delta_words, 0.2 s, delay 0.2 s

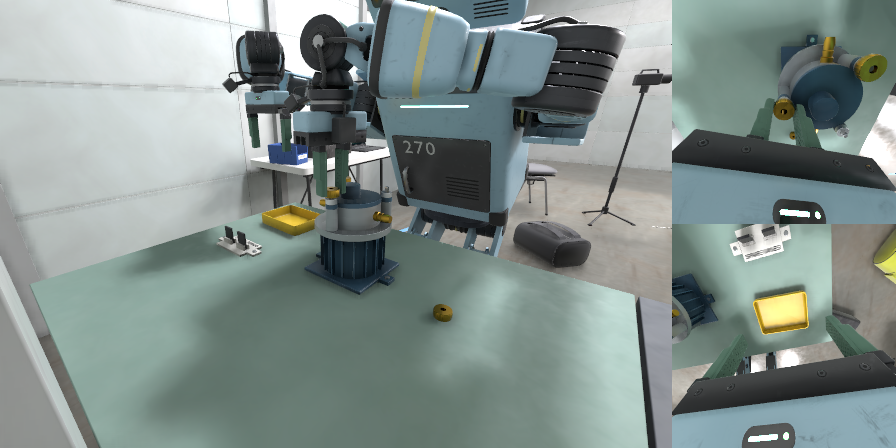R -163 89 780, 0 100 0, -76 0 65, 110. L -9 129 506, -1 100 0, 81 1 59, 28. Base. Camera 311, 0 36 93, 100 1 0

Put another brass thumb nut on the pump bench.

R right 0 L right 0 tipaway 1 ccw 52 close 6 B500500500
